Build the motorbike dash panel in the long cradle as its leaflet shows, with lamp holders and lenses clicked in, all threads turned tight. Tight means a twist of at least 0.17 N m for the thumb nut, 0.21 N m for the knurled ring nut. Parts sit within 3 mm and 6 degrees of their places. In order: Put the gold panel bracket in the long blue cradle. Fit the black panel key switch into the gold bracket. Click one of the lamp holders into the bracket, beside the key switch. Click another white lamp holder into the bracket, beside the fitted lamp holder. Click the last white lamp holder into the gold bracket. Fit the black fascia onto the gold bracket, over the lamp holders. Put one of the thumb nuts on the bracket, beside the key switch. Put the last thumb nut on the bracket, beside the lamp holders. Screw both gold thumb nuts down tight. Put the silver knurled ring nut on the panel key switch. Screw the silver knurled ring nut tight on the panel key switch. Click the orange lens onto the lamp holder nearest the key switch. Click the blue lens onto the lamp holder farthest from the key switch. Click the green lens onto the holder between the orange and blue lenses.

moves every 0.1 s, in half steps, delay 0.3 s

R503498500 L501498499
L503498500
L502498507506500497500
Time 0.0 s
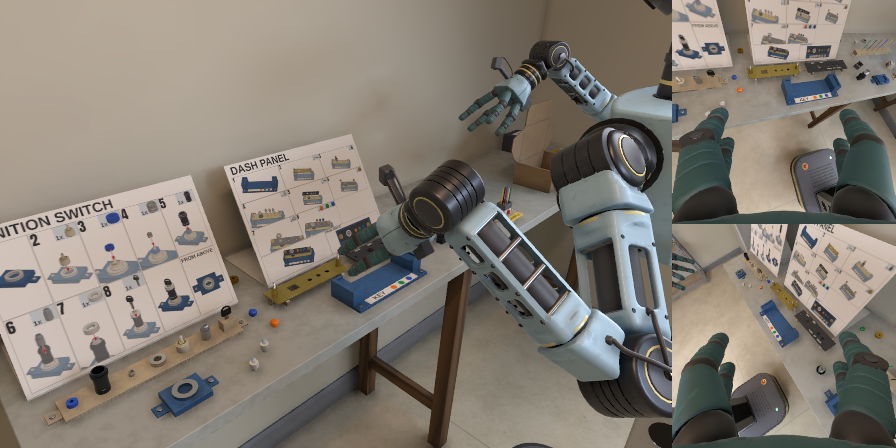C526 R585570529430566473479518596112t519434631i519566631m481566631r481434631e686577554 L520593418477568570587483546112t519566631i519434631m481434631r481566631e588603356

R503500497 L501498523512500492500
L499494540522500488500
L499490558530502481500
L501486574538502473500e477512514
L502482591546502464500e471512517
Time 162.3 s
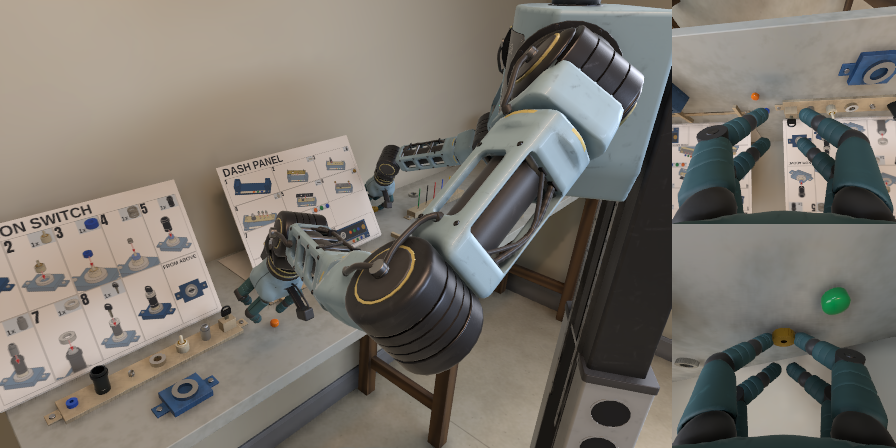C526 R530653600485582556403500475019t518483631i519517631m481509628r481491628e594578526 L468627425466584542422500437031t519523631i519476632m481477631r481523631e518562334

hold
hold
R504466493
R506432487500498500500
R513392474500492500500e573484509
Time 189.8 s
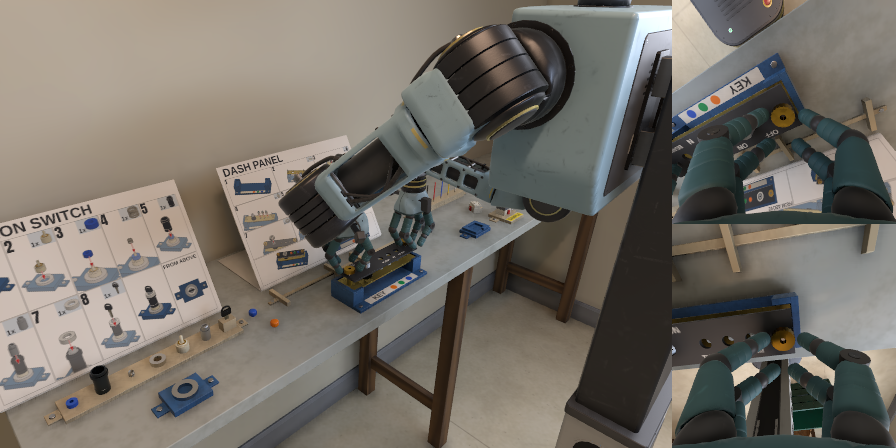C526 R546638507504600495580500560027t519478631i519522631m481512627r481488627e605589463 L506638480499600506403500474029t518522631i519477632m481483630r481516630e495569402

R504500520500360500500m500503501r500497501 L493500481499360501500r500501500
R500500518499360501500 L497500479499360501500i500501500
R495500517497360500500 L499500477501360501500
R491498516497362500500 L506500478501360501500
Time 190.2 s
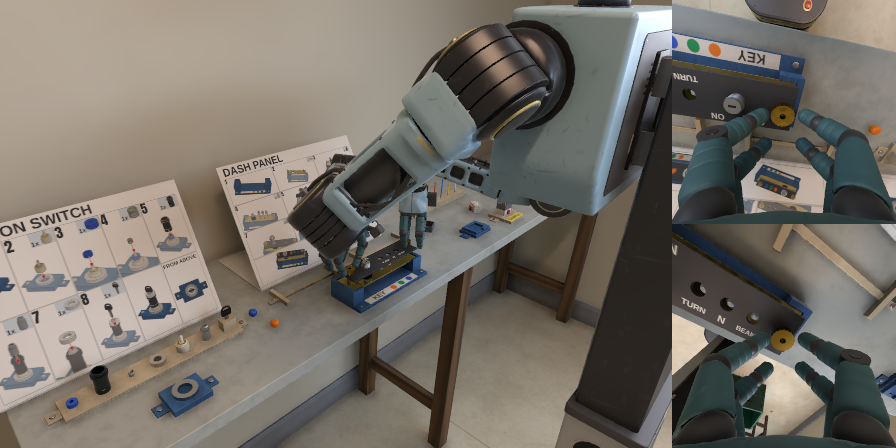C526 R547638510506600500515499599028t519478631i519522631m481521630r481480630e611590473 L504637478495600503449500414029t518522631i519477631m481478631r481522631e499573401

R488498513500362500500 L509500478501360501500
R485498511500362500500 L513500482500360500500e537522498
R483498507500360500500 L518498484500362500500
R482498502500360500500 L519498488499362501500
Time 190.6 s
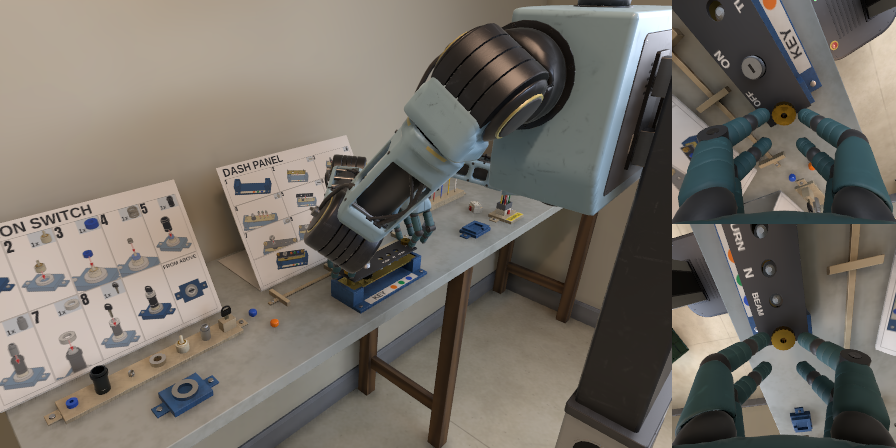C526 R547638513505600504445500584028t519478631i519522631m481522631r481478631e616587485 L503638475494600499519500402028t518522631i519478631m481478631r481522631e504578399

R480498498499360501500 L519498491499360501500
R481498494497360500500 L521500495500360500500
R482500490499360499500 L523500499500360500500
R486500485500360500500 L521500503500360500500
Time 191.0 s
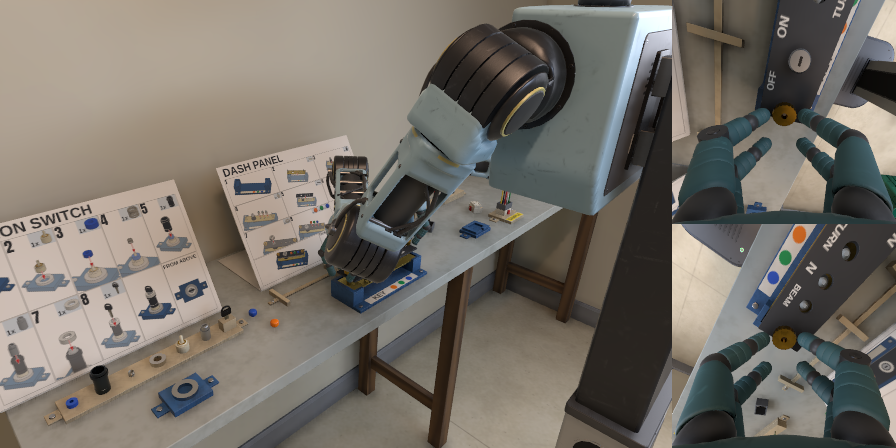C526 R543638515501600507400500506028t519478631i519522631m481522631r481478631e618583494 L506637472498600495590500457028t518522631i519478631m481478631r481522631e512582398

R489500482500362500500t500501500i500499500m500499500r500501500 L520498507499360501500t500499500i500501500m500501500r500499500
R492498479500362500500t500503499i500496499m500495499r500505499 L516498512499362501500t500497499i500505499m500505499r500495499e556506518
R495498479500364500500t500502500i500499500m500498500r500502500 L515500513499364501500t500498500i500502500m500502500r500498500
R498498485500398500500t500502499i500497499m500497499r500503499 L508502510499398501500t500498499i500504499m500504499r500496499
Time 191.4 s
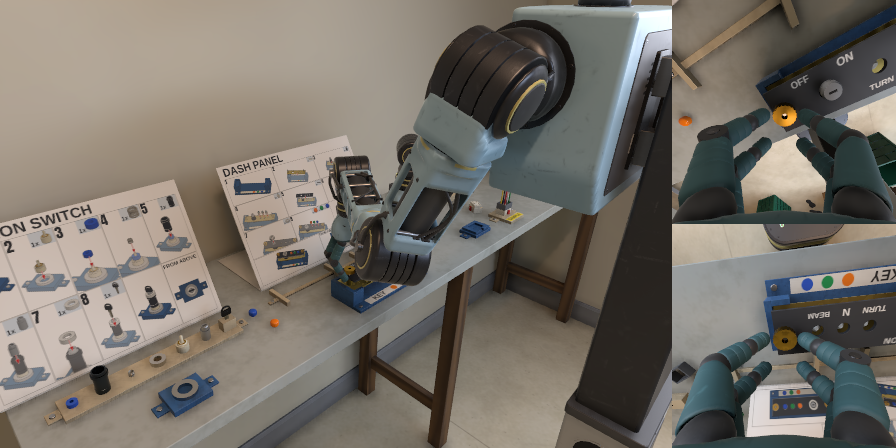C526 R540638513496600505428501431028t519478631i519522631m481522631r481478631e618578502 L509638472503600495593499537028t518522631i519478631m481478631r481522631e522586399

R498500490499442501500t500501501i500499501m500499501r500501501 L504502504501442501500t500499501i500501501m500501501r500499501
Rt500504500i500501500m500496500r500504500 L503502500501480501500i500504501m500504501r500496501
Ri500502501 Lt500501501i500499501
R500500497500500500500t500505500m500495500r500505500 Lm500505500r500495500
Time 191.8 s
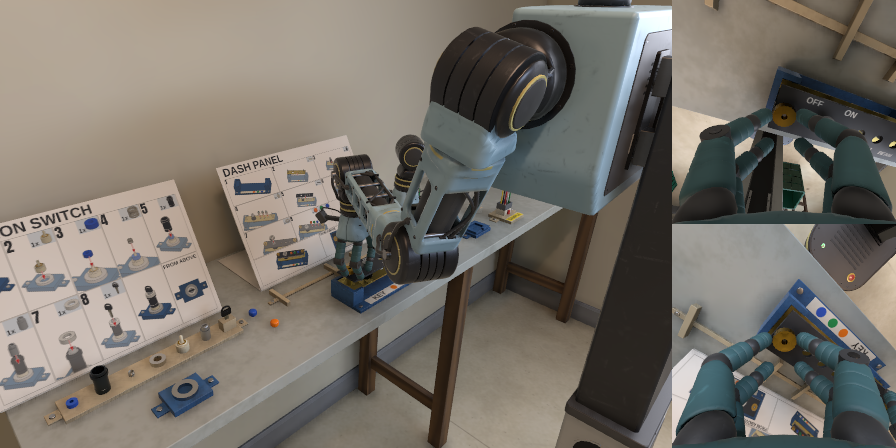C526 R539638510494600501497501400024t519480631i519520630m481520631r481481631e618574507 L512638474506600497540500592023t518520630i519481631m481481631r481519631e532587403

Rt500499500m500495500r500505500 Lt500497499i500505499m500503499r500497499
Rt500502499i500496499m500498499r500502499 Lt500492497i500512496m500509496r500491496
Rt500505498i500491497m500494497r500506497 L500498497t500488496i500518493m500514494r500486494
Rt500509497i500486495m500490495r500510495 Lt500489496i500518493m500513494r500486494
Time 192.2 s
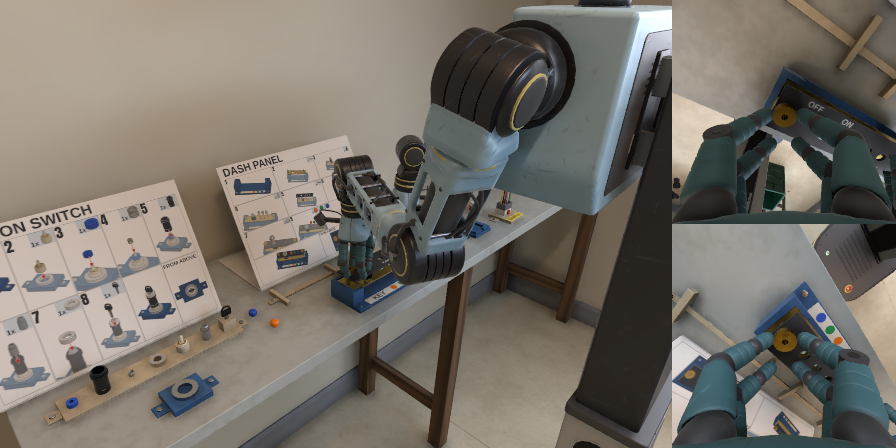C526 R539638510493600500506500400023t519483631i519521631m481516631r481484631e618574508 L512638474506600498531500595023t518520631i519481632m481484631r481516632e533587403

R501498499500502500500i500489496m500492496r500508496 L500498497500504500500i500518493r500491496
R502498504500538500500t500509497i500489497m500494498r500506498 L498498493500538500500
R502498510500582500500 L495498488500582500500m500506497
R505498515500620500500i500488496r500504499 L488498484500618500500
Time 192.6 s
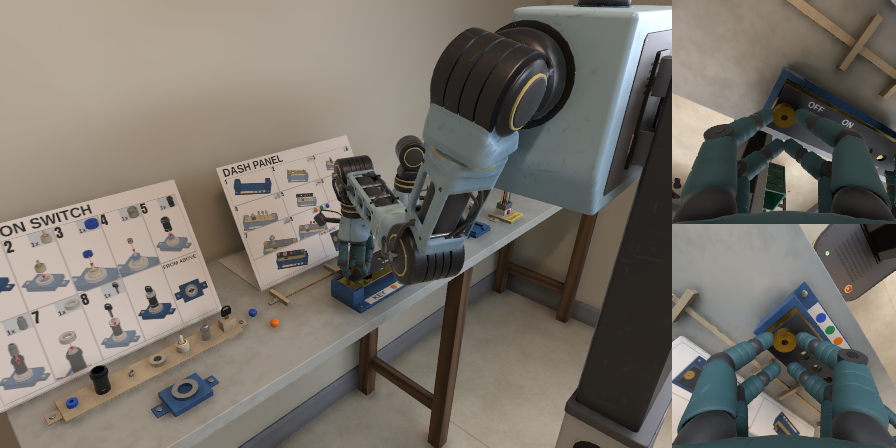C526 R539638510494600500506500400020t519483631i519519630m481509629r481491629e618574508 L512638475506600498531500595019t518518630i519483631m481494628r481506628e533587403

R508498515500636500500i500486495m500496498 L485498484500634500500e434492484
R512498514500640500500t500509496i500485494m500494497r500506497 L482498487500640500500
R516498512501640499500t500510496i500484494m500493497 L482498490500640500500
R517498508501640499500r500506497 L481498494501640499500
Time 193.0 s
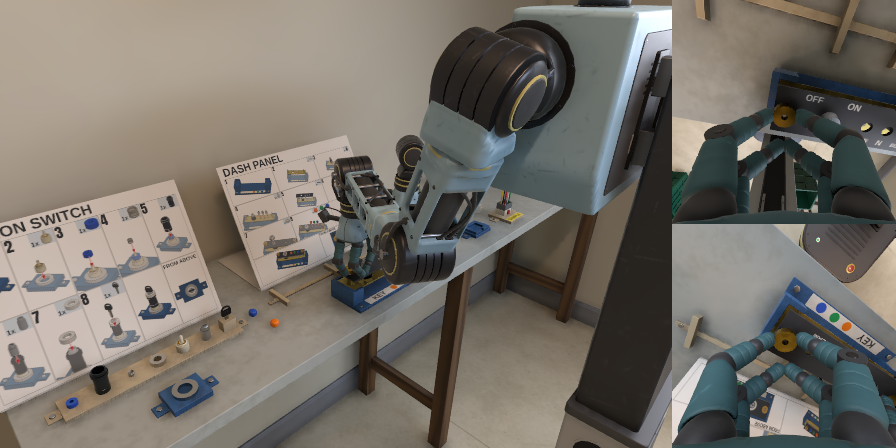C526 R539638512494600502470500405019t519484630i519519631m481507628r481494628e619576506 L511638473504600496564500577018t518518630i519483631m481494628r481506628e529587401

R520498505500640500500 L481498497500640497500
R521498500500640500500 L480498501499640499500
R522498496500640500500 L481498507500640500500
R521498492501642499500 L485498511500640500500
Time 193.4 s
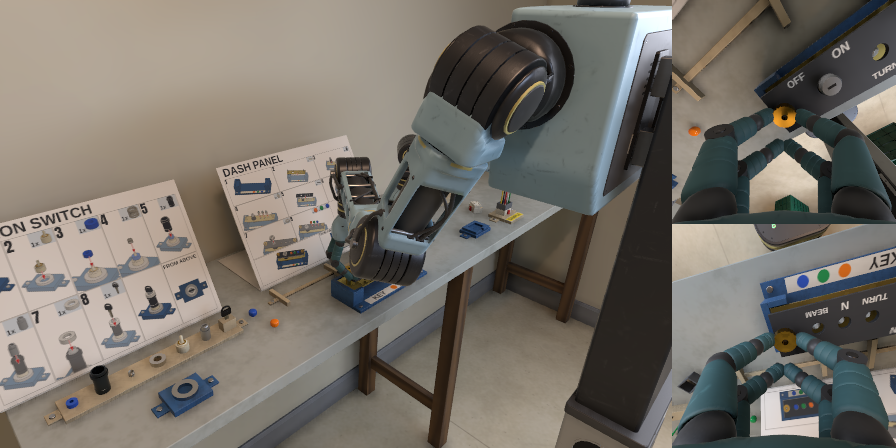C526 R541638514498600505409500458018t519485630i519519630m481506627r481494628e619580500 L508638472500600494600501505018t518518630i519483631m481494628r481506628e518585399

R519498488501642499500 L488498513501640499500
R516498485501642499500 L492498515501640499500e452468508
R513498482500640500500 L494498516501640499500
R510498480500640500500t500509497i500487496m500496498r500504498 L498496517500640500500
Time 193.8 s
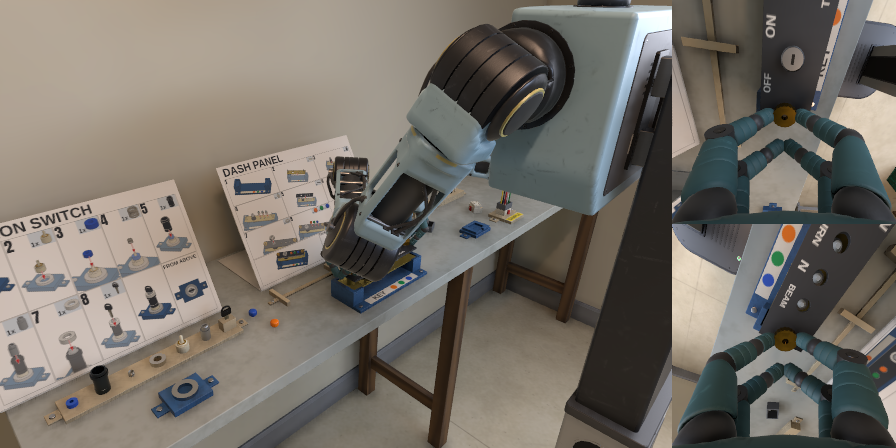C526 R545638515501600505404500529018t519485630i519519630m481506628r481494628e618585492 L505638473496600495578500437018t519518630i519483631m481494628r481506628e509581399

R506498478501640499500m500495498r500505498 L504496517500642500500
R503498479501640499500t500510496i500486495m500494497r500506497 L508498515500642500500
R497498479501640499500t500511496 L512498514500642500500
R495498479501640499500t500510497i500489496m500495498r500505498 L515498511500640500500
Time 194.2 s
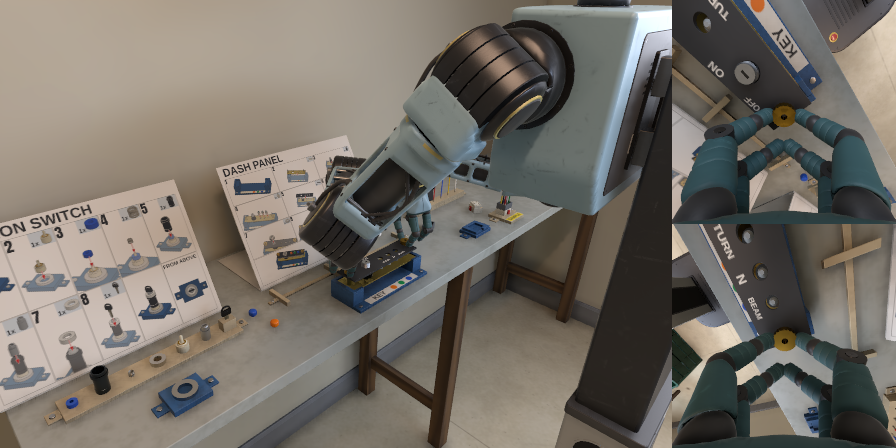C526 R547638512505600501467501594018t519484630i519518630m481506628r481494628e615588481 L503638476494600501496500400018t519517630i519483631m481494628r481506628e501575400

R492498482501638499500t500511496i500487495m500494497r500506497 L516498509500638500500
R494498486501604499500t500509497i500492497m500498499r500502499 L514498505499604499500
Rt500507497i500494498m500501500r500500501
R501498496503520500500t500509497i500493497m500499499r500502499 L504496498500520500500
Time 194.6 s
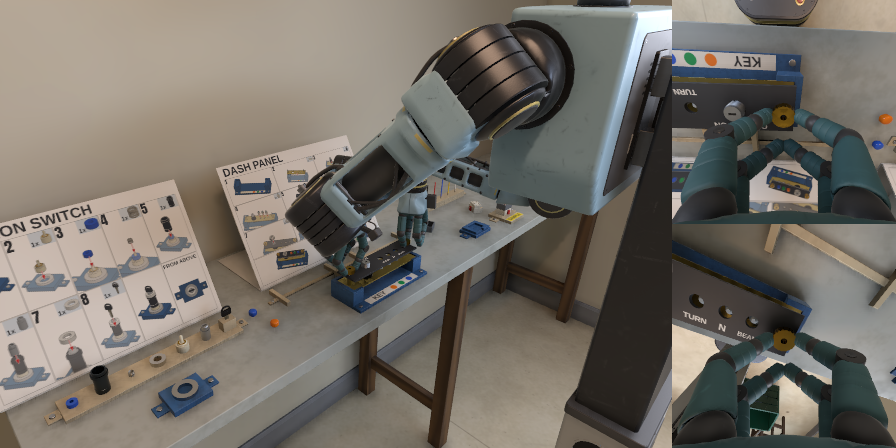C526 R547638508505600496547501588018t519483631i519517630m481506628r481494628e609590469 L505638479496600505423500436018t518517630i519483631m481494628r481506628e497571401

R503498500i500491497m500496498r500504498
Rt500511496i500489496m500494497r500506497
R501498499500500500500t500512496i500487496m500493497r500507497
hold
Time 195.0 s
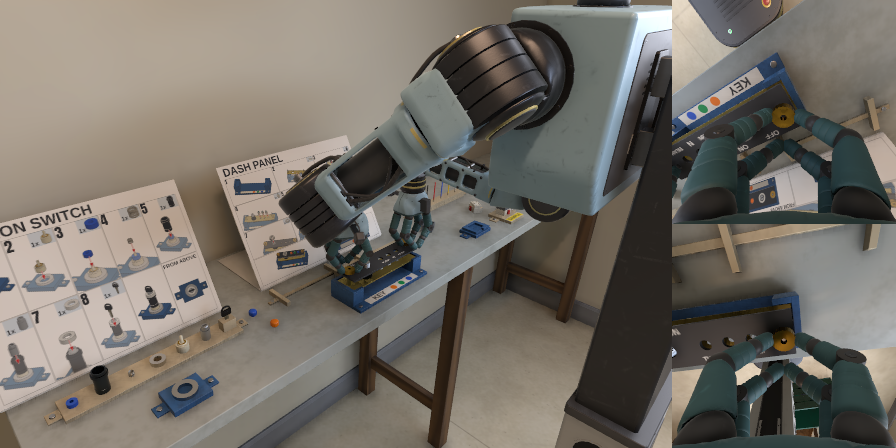C526 R546638506504600495581500558018t519483631i519518630m481507628r481493628e604589462 L506638480499600506403500476018t518517630i519483631m481494628r481506628e495569403

hold
Rr500506497
Rt500510496i500488495 Lt500492498r500494497
R503498500t500505498i500494498m500497499r500503499 Lt500496499i500509497m500503499r500497499
R504498501501496501500t500499500i500501500m500501500r500499500 Lt500501500i500499500m500499500r500501500
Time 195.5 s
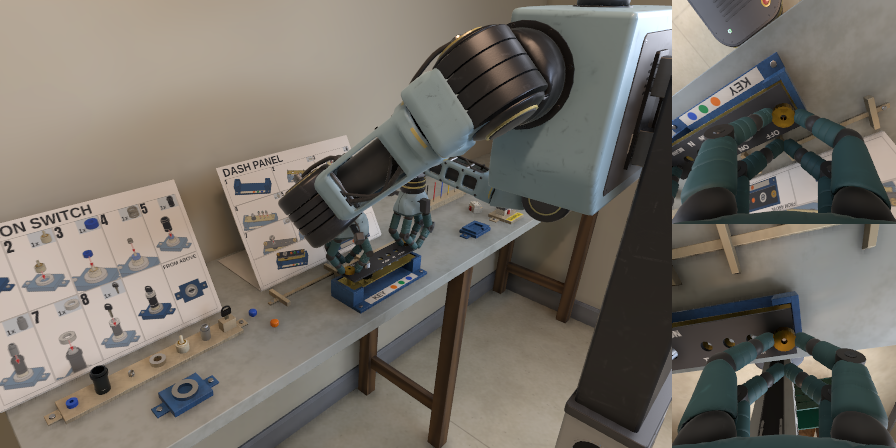C526 R546638506504600495582500557018t519484631i519518630m481506627r481494628e604589462 L506638480499600506403500476018t518517630i519483631m481494628r481506628e495569402

Rt500498500i500503500m500502500r500498500 Lt500502500i500497500m500498500r500502500
Rt500496500i500505500m500504500r500496500 L501498499500498500500t500504500i500496500m500496500r500504500
R503496500500498500500t500496500i500506500m500509501r500490501 L501498499t500504500i500497500m500496500r500504500
R501496501500498500500t500495500i500502500m500511502r500488502 L501496499500498500500t500502500m500495501r500505501
R503496503500468500500t500498500m500510502r500489502 L497496497500470500500m500491502r500509502
R507498507500424500500m500507502r500493502 L491496495500424500500t500501500m500490502r500510502
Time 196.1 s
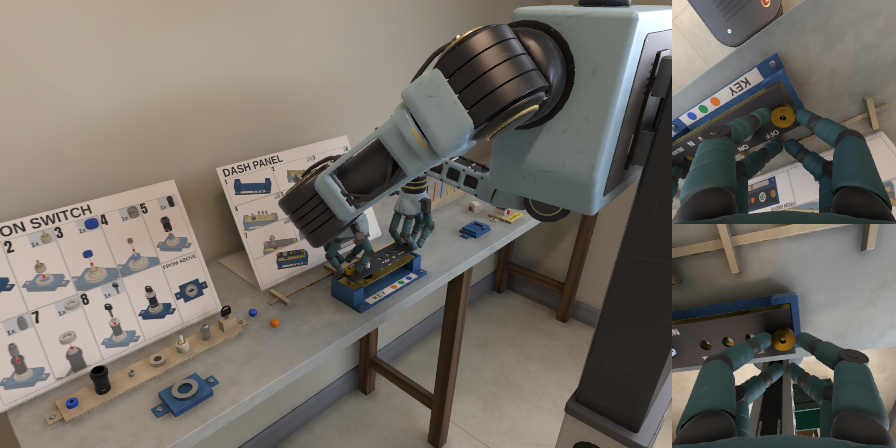C526 R546638506503600495581500559025t518480631i519521631m481509628r481491628e605589462 L506638480499600506403500476025t518520630i519479632m481491628r481509628e495569402

R511498512500386500500t500501500m500505502 L487498491500386500500m500492502
R512498516500368500500r500497501 L488500486500366500500i500500499m500494501r500506501
R509500519500362500500 L491500483499362501500m500497501
R505500518500360500500 L493500481499360501500t500500501m500498501r500502501
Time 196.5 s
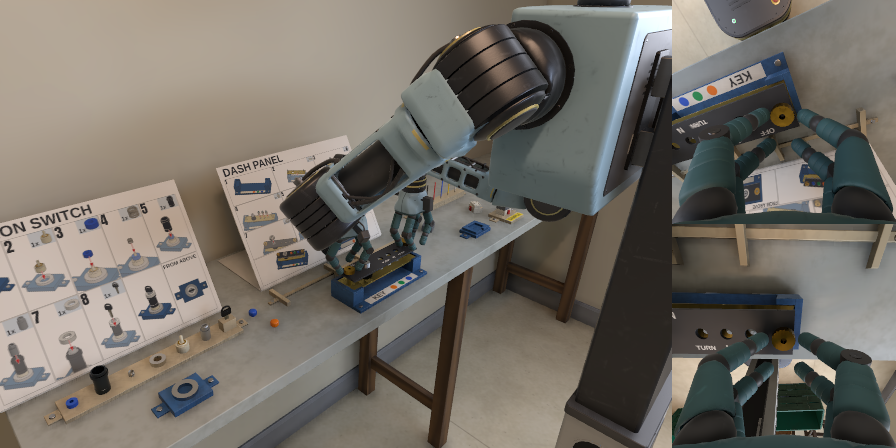C526 R546638507505600496564500577030t518477631i519522631m481520630r481480630e606589465 L505638480498600506412500453028t518522630i519477632m481482630r481518630e496570402

R500500518500360500500 L497498479500360500500
R495498517499360499500 L499498477500360500500
R491498516499362499500 L503500479500360500500
R489498515497362500500 L507500480499360501500e535524497
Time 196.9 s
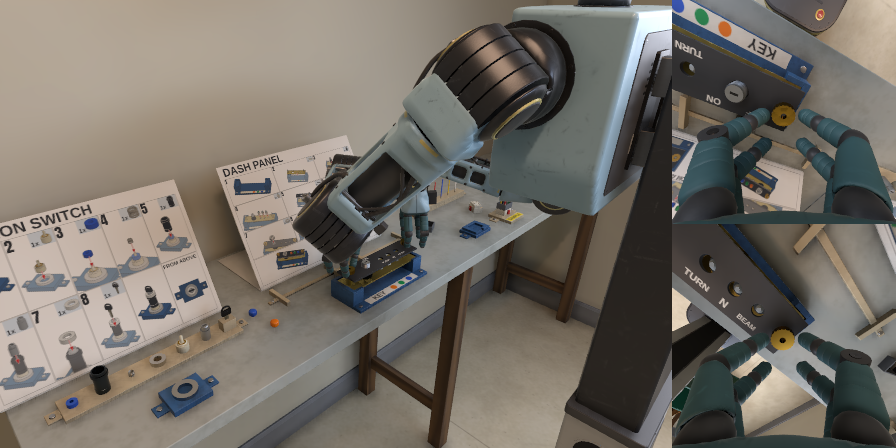C526 R547638511506600502488499599029t518477631i519522631m481522631r481478631e612589475 L503638477494600501474500403029t518522631i519478631m481478631r481522631e500574400

R486500512499362501500 L512500481499360501500e537524498
R483498509499360501500 L516498485500360503500e541524499
R482498502500360500500 L518498486501360501500e547524499
R480498498500360500500 L521498489501360501500
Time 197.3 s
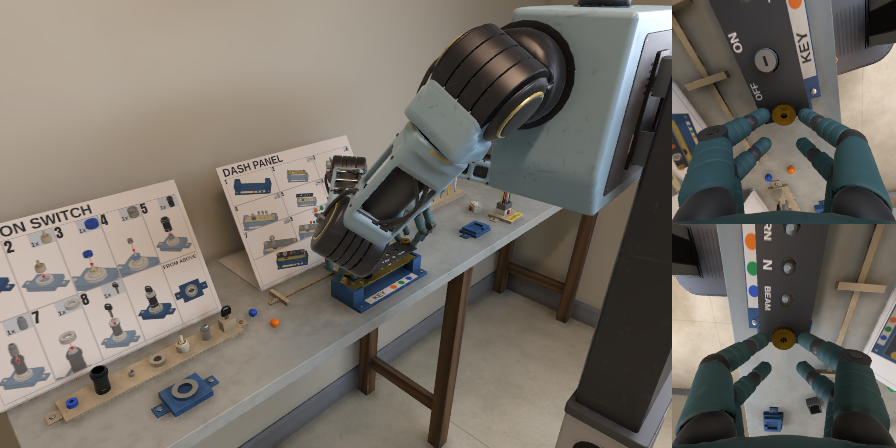C526 R546638514504600505419500558029t518477631i519522631m481522631r481478631e616587487 L504638473495600496554500416028t518522631i519478631m481478631r481522631e506579399

R481498494500360500500 L521500495500362500500
R482500490499362499500 L521500497499362501500
R485498487499362499500 L521500503499360501500
R486498485500360500500t500501500m500499500r500501500 L520500505499360501500t500499500m500501500r500499500
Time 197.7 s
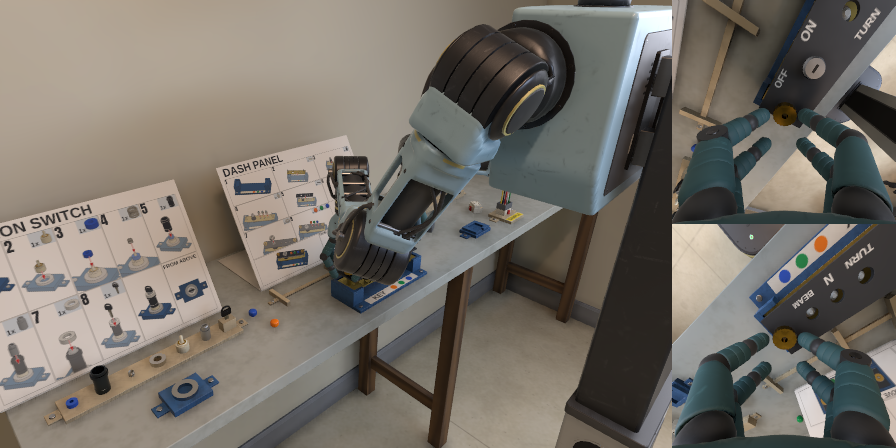C526 R542638515499600507402500479029t518477631i519522631m481522631r481478631e618582496 L507637472499600494598500483028t518522631i519478631m481478631r481522631e513583398

R492498482499360501500t500502500i500498500m500496499r500503500 L518500510500360500500t500496499i500503499m500505499r500496499e559508518
R495498479499360501500t500506498i500492498m500490497r500509497 L516500512500362500500t500493498i500509498m500510497r500490497e556504518
R498500482500390500500t500501500i500498500m500497500r500502500 L512500511500390500500t500498500i500502500m500503500r500498500
R498500487500434500500t500504499i500493498m500493498r500506498 L506502505499434501500t500496499i500506499m500506499r500494499
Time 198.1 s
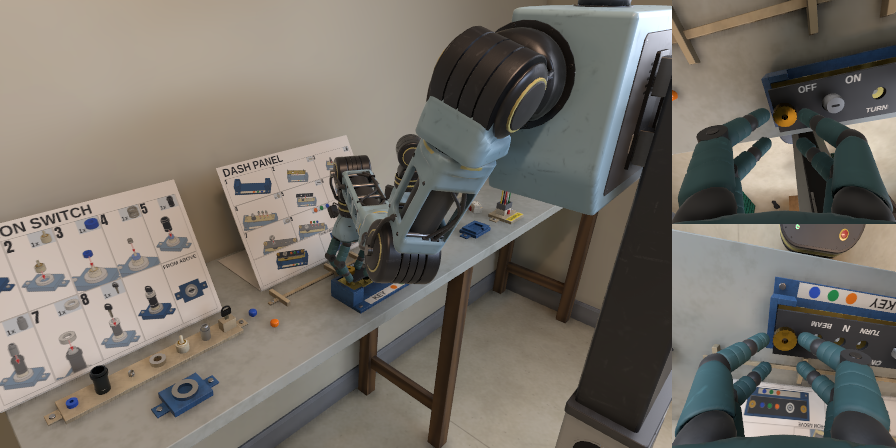C526 R539638513495600504449501414028t518478631i519522631m481522631r481478631e618577503 L510638472504600495580500561028t518522631i519478631m481478631r481522631e524586400

R501502496t500506498i500489497m500491497r500509497 Lt500492497i500510497m500509497r500491497
Rt500509497i500486495m500487495r500513495 Lt500490496i500514495m500512495r500487495
R502500504500528500500m500491496 L497500494501528501500
R502500510500574500500t500509498i500485495m500493498r500507498 L494500489501574501500t500489497i500514495m500507498r500493498
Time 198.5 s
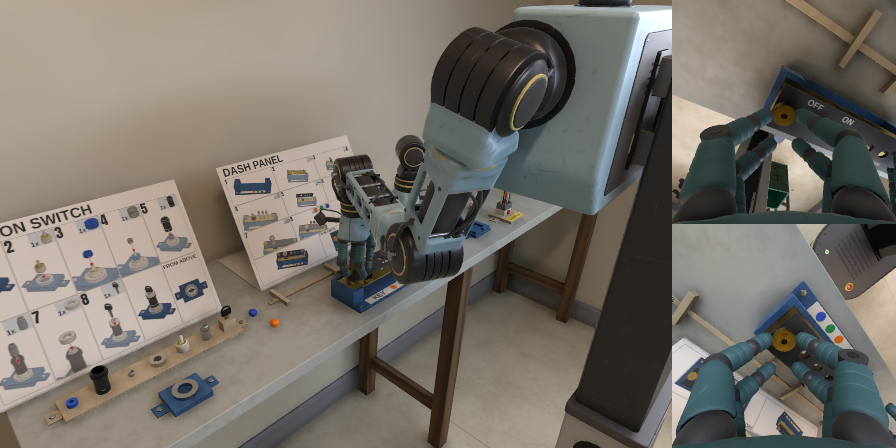C526 R539638510494600500505500400021t518481630i519519630m481515630r481484629e618574508 L512638474506600498532500595020t518518631i519482630m481485630r481516630e532587403

R504500514500614500500 L489500485500614500500t500490497m500504499r500496499
R507500517500634500500 L486500482500634500500
R511500515500638500500i500484495 L484500485500640500500e433490485
R515500513500640500500 L481500488500642500500e431486487
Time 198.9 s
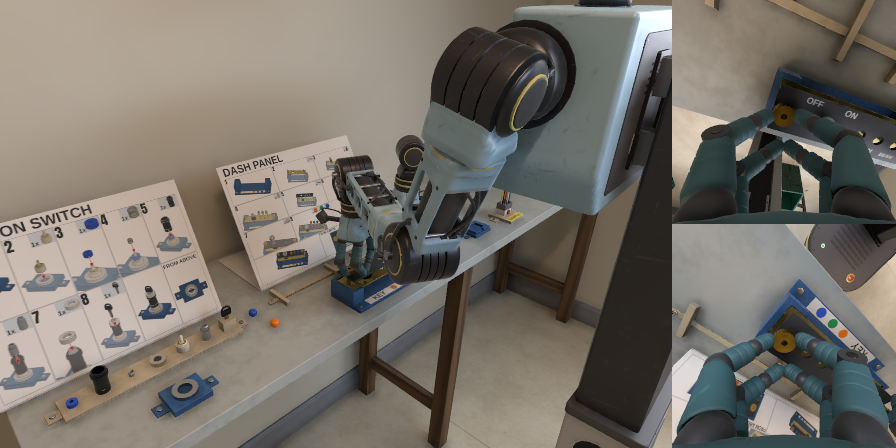C526 R539638511494600501482500402018t518484630i519518630m481506627r481493626e618574507 L511638474505600497553500585018t518517630i519483630m481494627r481507627e531587402

R519500509500640500500 L480500493499642499500e433480491
R520500507501640499500 L479498497499642499500e437478495
R521500503501640499500 L479498503499642499500
R523500499501640499500 L481500507499640499500
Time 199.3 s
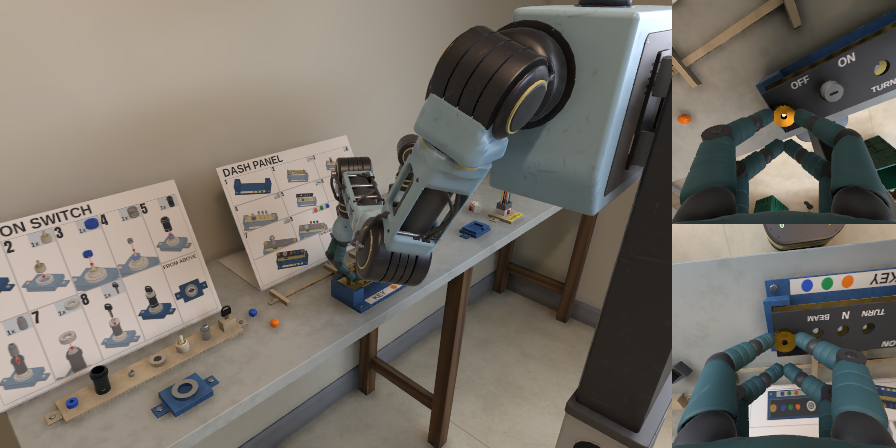C526 R540638514496600504423500437018t518484630i519518630m481506627r481493627e618579502 L509638472501600494595501530018t518517630i519483630m481494627r481507627e521585399

R522500493503642500500 L483500509499640499500
R521500489503642500500 L486500512501640499500
R518500486500640500500 L489500515501640499500
R515500484500640500500 L494498516500642500500
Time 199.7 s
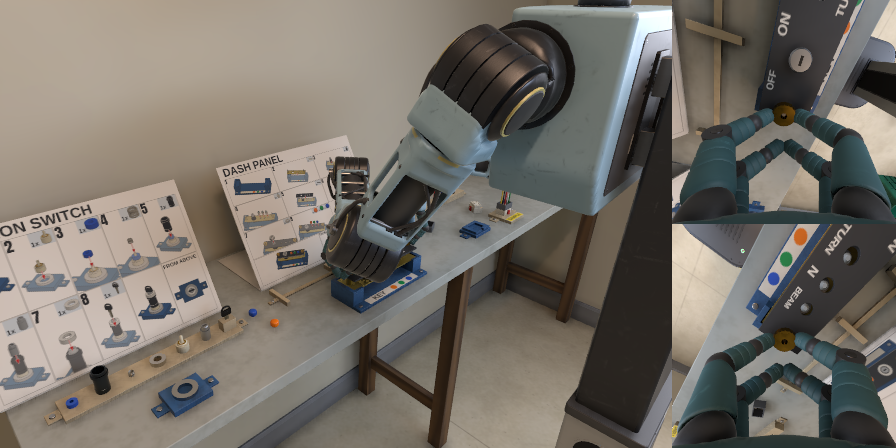C526 R544638515501600505401500515018t518484630i519518631m481506627r481493627e618583494 L505638472496600495586500449018t518517630i519483630m481494627r481507627e511582399

R512500481500640500500 L500498518500642500500
R509500478501640499500 L502500518500642500500
R504500477501640499500 L507500517500640500500
R500500479501640499500 L511500515500640500500
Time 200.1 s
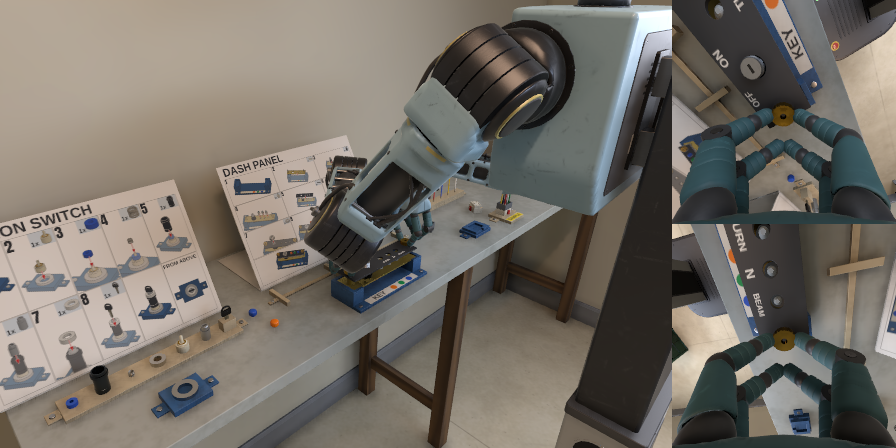C526 R547638512505600502453500588018t518484630i519517631m481506627r481493627e616587484 L503638476494600500511500401018t518516630i519482630m481494627r481507627e504577399

R495500479501640499500 L515500513500640500500
R491500481501640499500 L518500510500642500500
R492500485500612500500 L516498506500614500500t500492497i500516494
R495500490500566500500 L510498501500568500500
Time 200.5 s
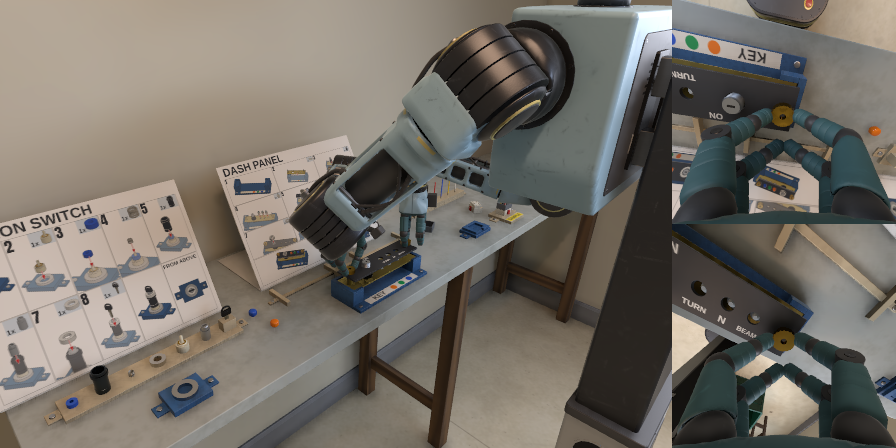C526 R547638509505600498534500594018t518483630i519517630m481506627r481493627e611590472 L504638479495600504434500425018t518516630i519482630m481494627r481507627e499573401

L504500498500528500500
hold
hold
Ri500487495
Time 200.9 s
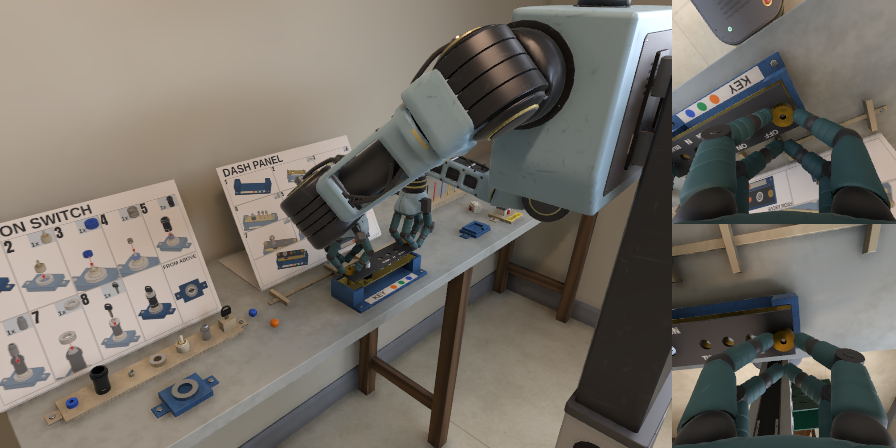C526 R546638507503600495581501559018t518483630i519517630m481506627r481493627e605589463 L506638480499600506403500475018t518516630i519482630m481494627r481507627e496570402

Rt500504499i500494498m500498499r500502499 Lt500496499i500507498m500502499r500498499
Rt500499500i500501500m500501500r500499500 L500498497500498500500t500501500i500499500m500499500r500501500
R503498497t500498500i500502500m500503500r500498500 Lt500503500i500498500m500497500r500502500
R503498497500498500500t500496500i500504500m500504500r500496500 Lt500504500i500496500m500496500r500504500
R501496499m500504500r500496500 L501496499500498500500t500504500m500496500r500504500
R503496500500490500500m500504501r500495501 L501496499500490500500t500502500
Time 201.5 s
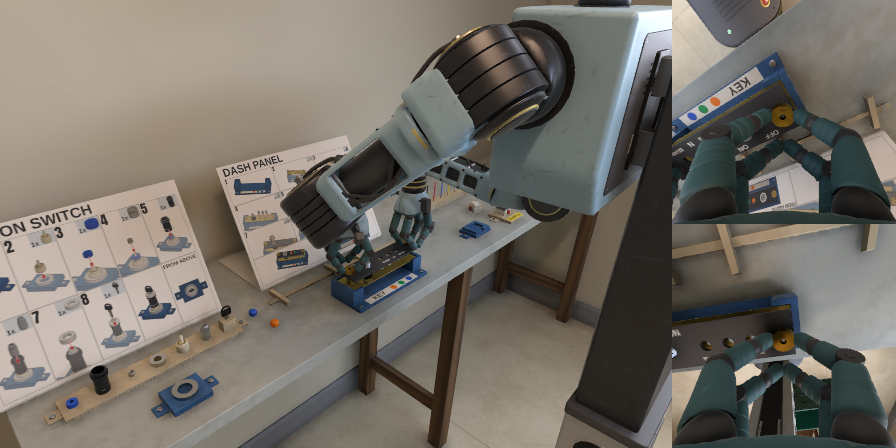C526 R546638507503600495581500559019t518482631i519518631m481506627r481492627e604589462 L506638480499600506403500477019t518516630i519481630m481493627r481507627e496569402

R506496505500452500500m500509502r500493502 L496496496500452500500t500501500i500501500m500493502r500507502e503502500
R510498509500408500500i500501500m500510503r500492503 L491498492500408500500t500501501m500491503r500509503
R511498515500376500500m500509503r500492503e540504566 L488498489500376500500i500501500m500491503r500509503
R511500518500364500500m500506502r500494502e542500573 L488500486500364500500
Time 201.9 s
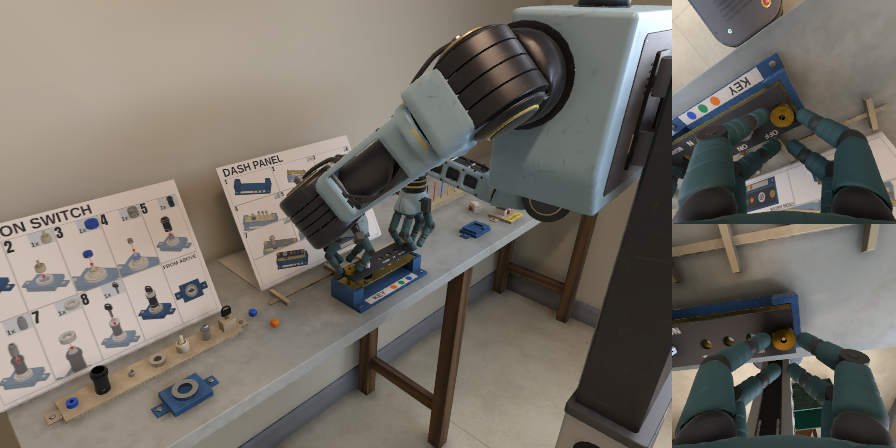C526 R546638507504600495580500560027t518478631i519521631m481510627r481488627e605589462 L506638480499600506403500475027t518521630i519477631m481489627r481511627e496569402

R507500519500362500500t500499500e538494575 L491500483499360501500t500501500
R502500518500360500500e532490572 L495500479499360501500m500498501r500502501
R497498519499360501500 L499498477500360500500i500499501r500502501
R495498517499360501500m500501500 L502498477501360501500m500498500
